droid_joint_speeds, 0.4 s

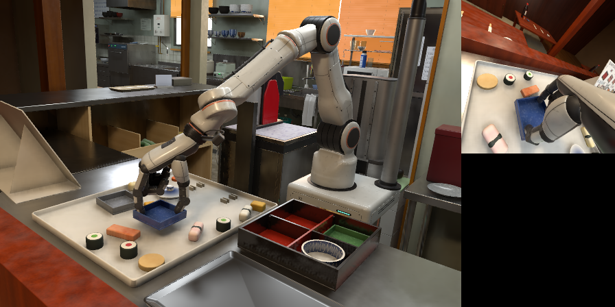R joints 11 20 102 -45 33 48, 696 -169 990, 0 -1 -100, 78 -63 1, 42, tips 26 27 176, 22 119 179, 9 62 106, -14 57 94, -30 56 85. Torso joints 531. Base. Camera 1295 524 1407, -75 -60 -28, -64 77 5

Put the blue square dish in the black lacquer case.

[-0.28, -0.48, 0.45, -0.24, 0.25, 0.35, 0.27, 0.000, 0.010, 0.000, -0.002, -0.002, 0.001, 0.000, 0.000, 0.000, 0.000, 0.000, 0.000, 0.000, 0.000, 0.000, 0.000, 0.000, 0.000, 0.000]
